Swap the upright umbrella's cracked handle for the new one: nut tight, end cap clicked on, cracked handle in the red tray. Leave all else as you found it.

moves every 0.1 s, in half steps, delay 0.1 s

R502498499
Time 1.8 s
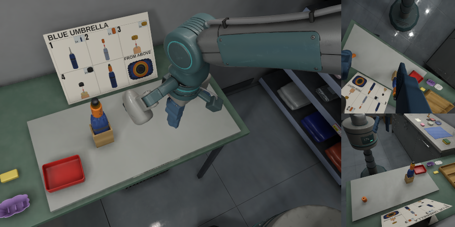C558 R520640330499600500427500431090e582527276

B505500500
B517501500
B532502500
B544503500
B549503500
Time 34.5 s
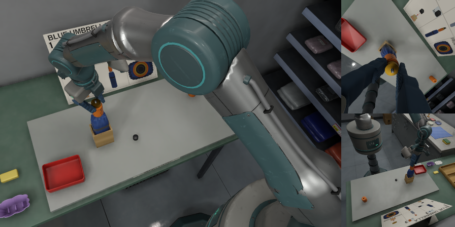C558 R466684371512598516558480579027e521564317

hold
hold
R506496498500516500500
R514496495500560500500
R519496492503602501500
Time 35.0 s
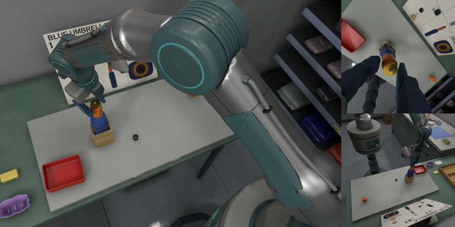C558 R466684371513598516561479576041e521565317

R515496487503624501500
R510496479500628500500
R505498475500628500500
R500498476500628500500
R496498476500628500500
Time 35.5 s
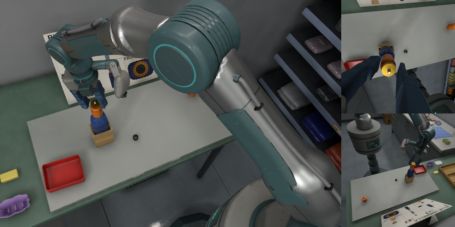C558 R469684367521598498597479489041e520569321

R491498480500628500500
R484498484501626502500
R482498488501626502500
R481496494501628502500
R481496496501628502500
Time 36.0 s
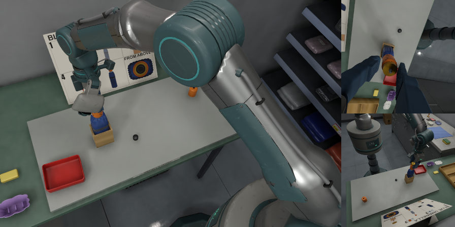C558 R465684363507598481532480407041e523569324

R480498502501626502500
R481498508501626502500
R485498513501628502500
R487496516501628502500
R492496517503624501500
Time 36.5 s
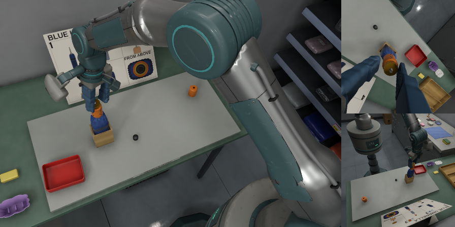C558 R460684364486598485431480431041e527564324

R495498518503620501500
R498496518503614501500
R502498518503610501500
R507496517503606501500
R511496516503606501500
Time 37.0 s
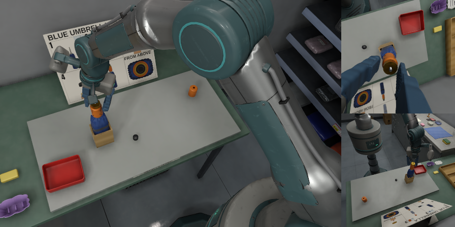C558 R459684369480598505405480525041e528560320

R515496514503606501500
R517498510503606501500
R518498509502608499500
R522498507502614499500
R522496504502616499500
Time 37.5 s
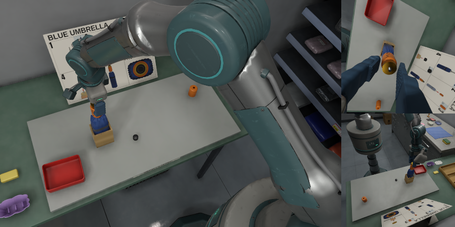C558 R462684373492598519463479591041e525560317

R518496498502582499500
R509498492502538499460
hold
hold
hold
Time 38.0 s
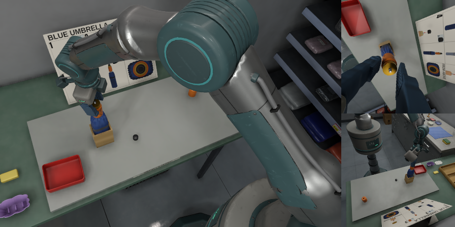C558 R464684372504598521518479596032e523562316

R503496501500496500500
R497496499500462500500
R490496500500416500500
R488496496500390500500
R488496494498390501500
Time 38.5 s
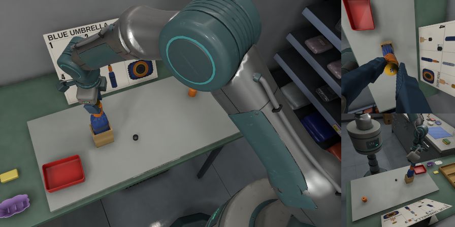C558 R463684372499598521492479597029e524560316

R489496491498394501500
R490498490498396501500
R494498487498396501500
R497498485498396501500
R499498484498394501500
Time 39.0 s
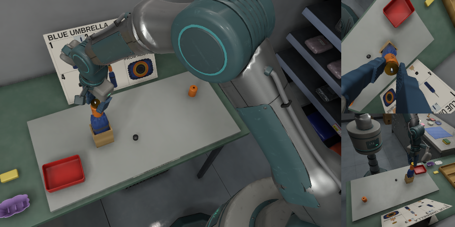C558 R460684370483598511416480551029e527558318

R501498484498390501500
R503498483497384502500
R508498483497380499500
R510498483497376499500
R514498485497372499500
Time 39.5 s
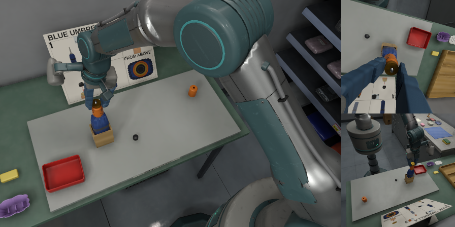C558 R460684366482598492411480459029e528561323

R518498488497372499500
R519498492497372499500
R521498495497372499500
R522498500497372499500
R519498504496372498500
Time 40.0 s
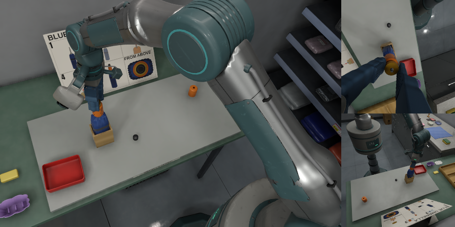C558 R463684364499598481498481402029e524568325

R520498508496372498500
R517498510496372498500
R515498514496372498500
R511498516498372497500
R507498517498374497500
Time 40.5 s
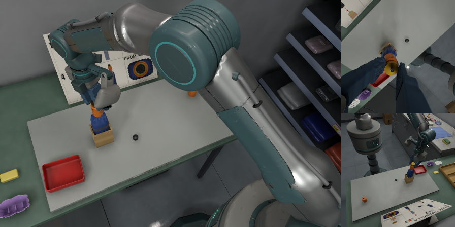C558 R467684366517598491587481456029e520570323

R505498518499374496500
R500498517501372497500
R496498515501372497500
R494498512501390497500
R499498506501436497500
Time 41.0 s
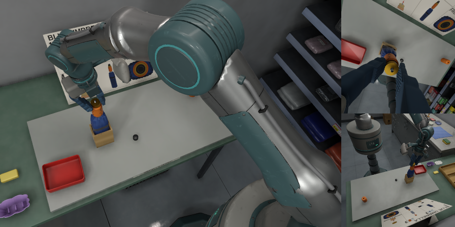C558 R467684370516598512578480559029e520566318

hold
hold
hold
R504498502502500499512
hold
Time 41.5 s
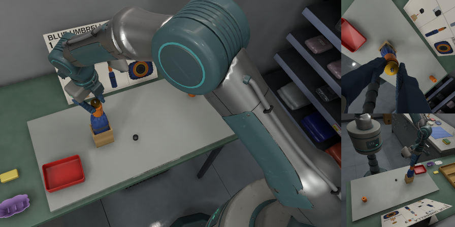C558 R466684371512598516558480579029e521564317

hold
R503498498
R505496497503518501500
R513492494503562501500
R518492490501602502500
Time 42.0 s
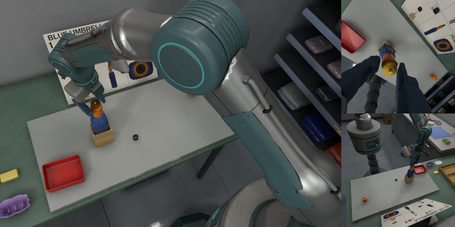C558 R467684371514598516565479573041e521564317

R515494487500618500500
R512496482500620500500
R506498477500620500500
R500498476500622500500
R495498479500622500500
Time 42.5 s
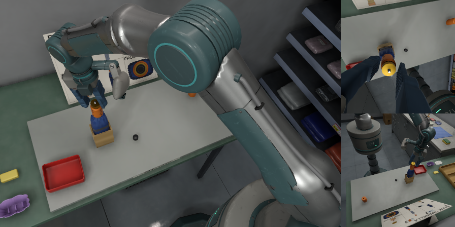C558 R469683367520598497596479482041e520569321

R492498481500620500500
R489498484501620502500
R485496486501620502500
R484496491501620502500
R482498495501620502500
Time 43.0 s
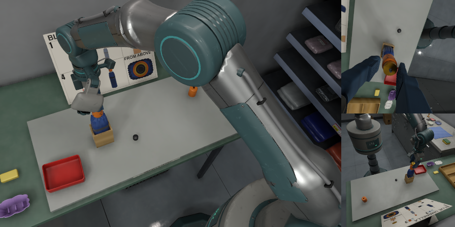C558 R465683363507598481531480407041e522569324

R480498499501620502500
R481496504501620502500
R484496509501620502500
R490498510501604502500
R497498509501560502500
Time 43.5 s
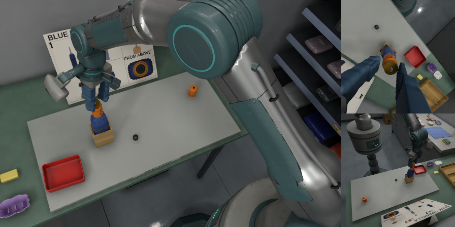C558 R460683364487598485435480427041e526564324

R503498505501520502460
hold
hold
hold
R506496498500482500500
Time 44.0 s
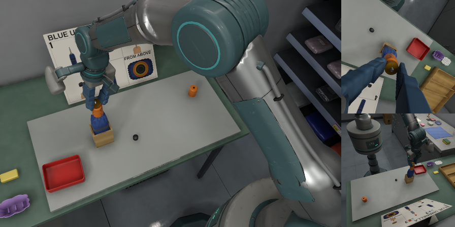C558 R460683365484598487423480439029e528563324

R511496495500438500500
R516496491498398501500
R517496493497382499500
R518496495497380499500
R520496498497380499500
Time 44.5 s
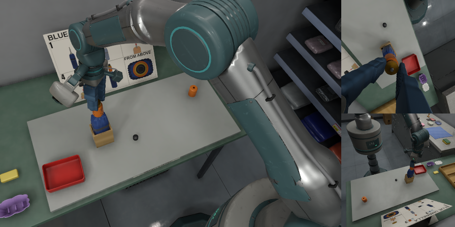C558 R463683364496598480480480404028e526566325

R521496502497380499500
R519496506499380498500
R517496510499378498500
R515496511499378498500
R513496515498380497500
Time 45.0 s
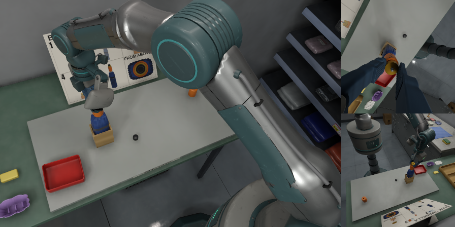C558 R466683365515598487574480436028e521570324

R510496518499380498500
R505496518499380498500
R501498516500380500500
R499500516502380499500
R496500512500380500500
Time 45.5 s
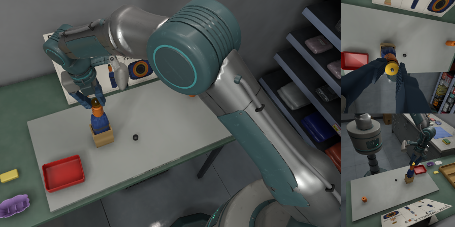C558 R467683369519598507592480533027e520568320

R495498511500398500500
R499496506500440500500
R501488502
R503478501
R504466499
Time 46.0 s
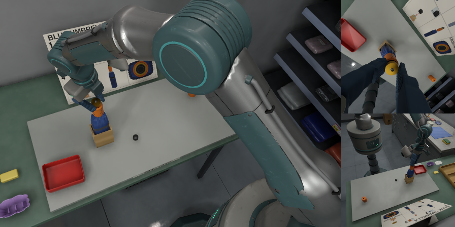C558 R466682371513598517558479578027e522563317

R504458499
R503460498
R502476499
R502490499
hold
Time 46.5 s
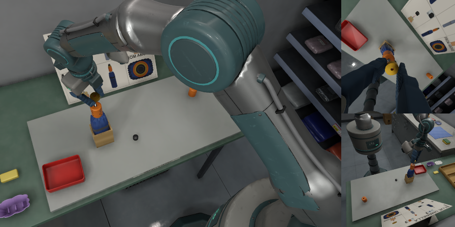C558 R466675371512598517559479578027e524560315

hold
R511496512502518503500
R518498526503538505500
R528522544503554505500
R532554553502560503500
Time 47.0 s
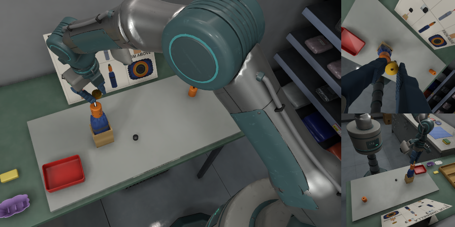C558 R468675375513598516572480567027e524560316

R536592553503564501500
R536612548502564499500
R533626541499564498500
R529630536499562498500
R529632531500562500500
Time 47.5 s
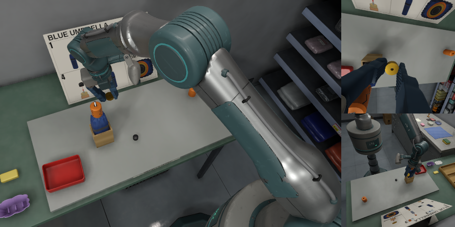C558 R476701387520598506596479518027e521579330

R527632528498566501500
R524630525499574503500
R522626521499578503500
R515610514501558502500
R508588504501534502500
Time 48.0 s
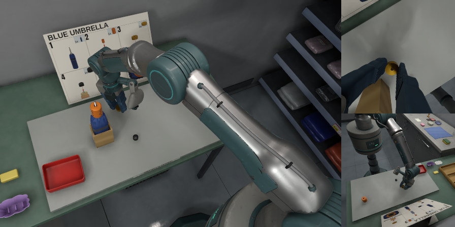C558 R481734394520598491588478459027e520611343

R502560499
R501536497
R501514497501500502500
R502502499
hold
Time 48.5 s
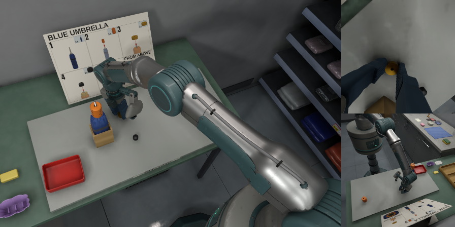C558 R482746395518598490584479451027e522627345

hold
R502498496500500500510
hold
hold
hold
hold
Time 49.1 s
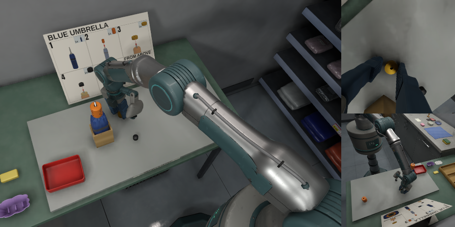C558 R482746395518598490585480451036e522626345

hold
R503490498
R507468495
R514440500513494494500
R526416506533484487500
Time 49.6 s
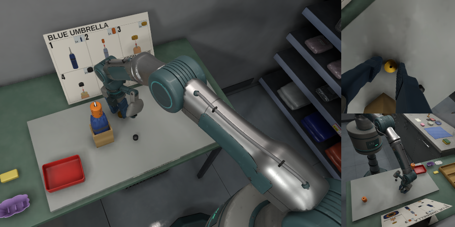C558 R482743395518598490585479451037e522623345

R537402501545472484500
R548396489547464487500
R552392474545456491517
R547388448538450496500
R535388427532444497500
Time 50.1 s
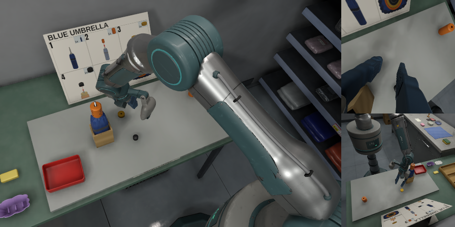C558 R493719393523592532594487470037e520587335

R518394413527442496500
R499402411527440496500
R477410414529440497500
R460418421533440502500
R439430433534442511500
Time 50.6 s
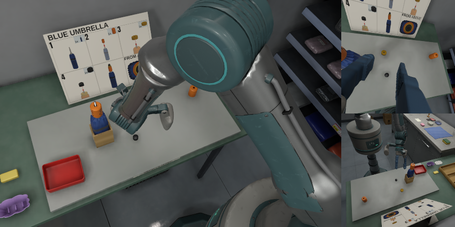C558 R493694372499579561598487517054e525557314

R426444446530444518500
R423460466524454525500
R431474482518464526500
R449488496509476523500
R467496505504484517500
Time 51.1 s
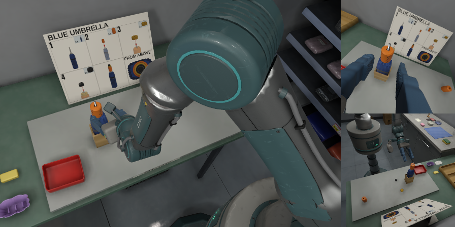C558 R476683362461561569585495552054e524552304

R486498507501492509500
hold
hold
hold
hold
hold
